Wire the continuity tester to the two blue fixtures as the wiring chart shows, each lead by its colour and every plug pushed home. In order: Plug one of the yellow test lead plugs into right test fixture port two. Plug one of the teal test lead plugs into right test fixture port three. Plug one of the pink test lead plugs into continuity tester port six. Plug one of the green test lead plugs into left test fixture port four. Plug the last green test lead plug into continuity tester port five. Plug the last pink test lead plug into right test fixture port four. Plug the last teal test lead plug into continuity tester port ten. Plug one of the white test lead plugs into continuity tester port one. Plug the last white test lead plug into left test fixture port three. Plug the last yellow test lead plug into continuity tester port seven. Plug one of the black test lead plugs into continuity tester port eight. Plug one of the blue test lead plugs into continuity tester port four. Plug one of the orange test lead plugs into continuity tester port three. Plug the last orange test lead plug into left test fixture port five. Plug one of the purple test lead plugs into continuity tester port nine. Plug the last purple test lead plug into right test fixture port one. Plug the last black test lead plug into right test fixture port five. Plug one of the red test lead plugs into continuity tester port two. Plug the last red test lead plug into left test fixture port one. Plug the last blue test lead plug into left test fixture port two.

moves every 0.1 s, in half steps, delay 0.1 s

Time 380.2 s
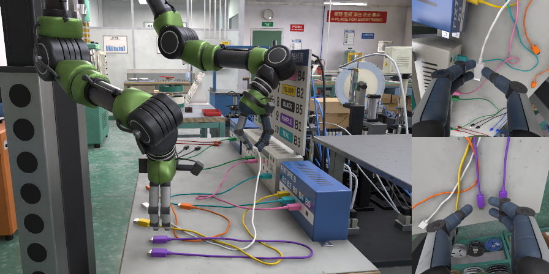C512 R478582421500600500499500400028t500477645i512522646m488522647e417500458 L534558486499600499405499469010t500511644i512484647m488482645e479487537

hold
R498508500500522500500
R496516501500542498500
R494524501500550498500 L498498502
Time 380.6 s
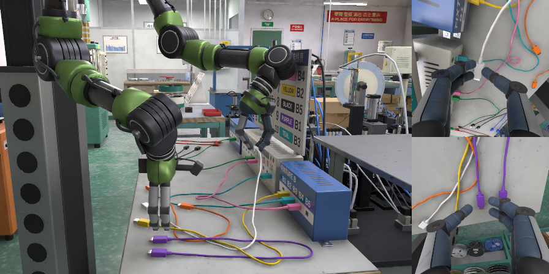C512 R478582421500600500497500400028t500477645i512522646m488522647e417500459 L534557486499600499405499469010t500511644i512484647m488482645e479487537

R494526501500546498500
R496532501498530500500
R496536503498516500500
R498534502
